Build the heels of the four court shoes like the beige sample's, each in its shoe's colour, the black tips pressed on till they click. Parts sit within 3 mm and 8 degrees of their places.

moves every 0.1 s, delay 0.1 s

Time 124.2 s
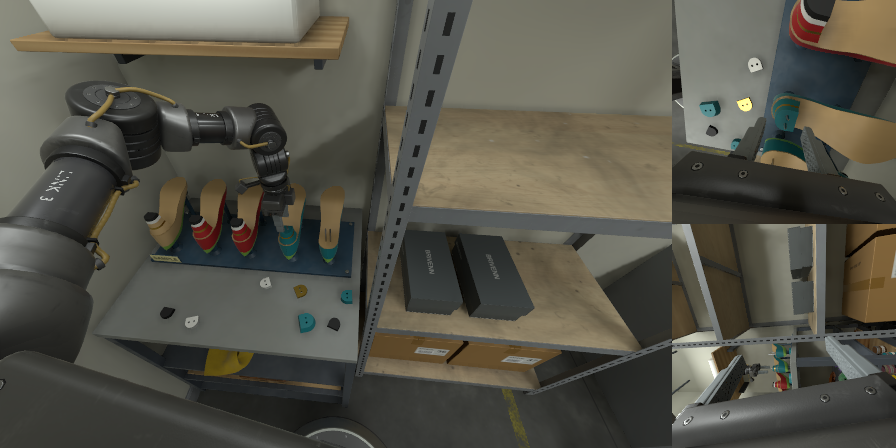C546 R553693228515490598514599508110e548623158 L459637380500600500508500600050e413545344

L464529457500475500500
L467545460499469500500
L475556469499470499500
L486564481499478500500
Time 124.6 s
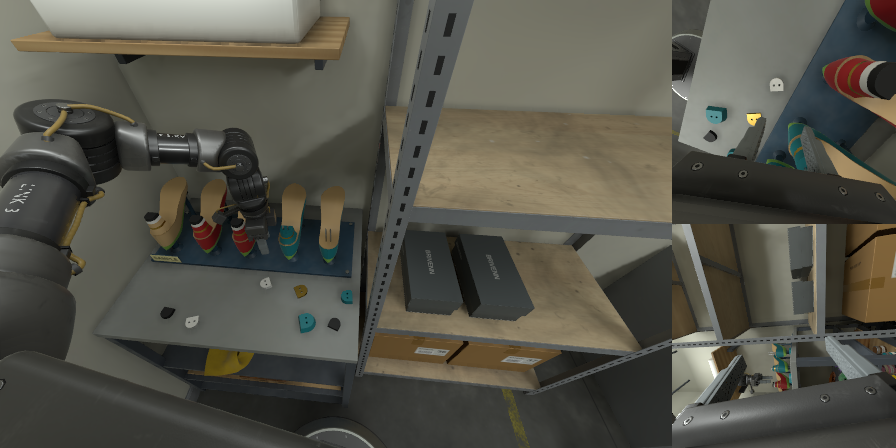C546 R553693228515490598514599508110e549623159 L447650365500600500474500596050e399555339

L494566491500489500500e504540498
L498557497e510533500
L499542499
L500523500
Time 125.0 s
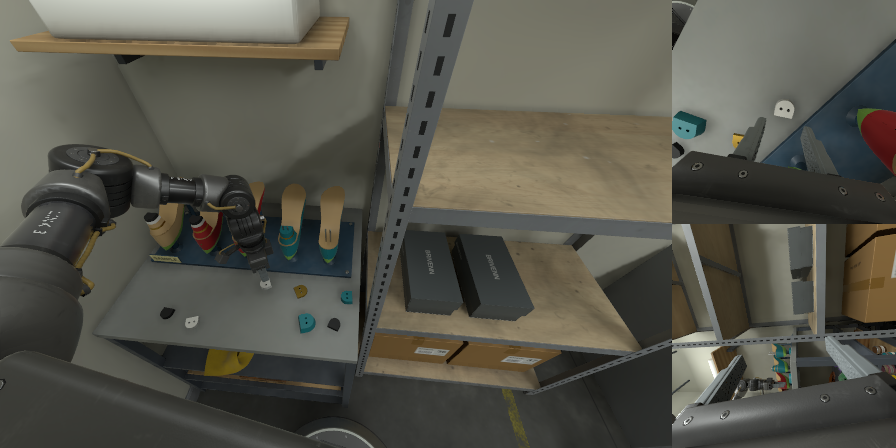C546 R553693227515490598514599508110e548623158 L444674360500600500460500591050e400569338

L500509500
hold
hold
L501509500
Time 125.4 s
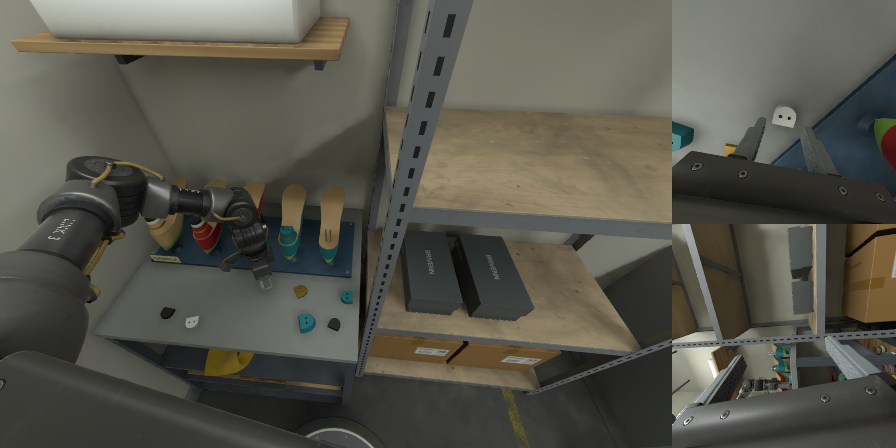C546 R553693228515490598514599508110e548623159 L444678360500600500460500592050e401571338

L501519500500499500500
L501524500
L501520500500500500484
L500513500
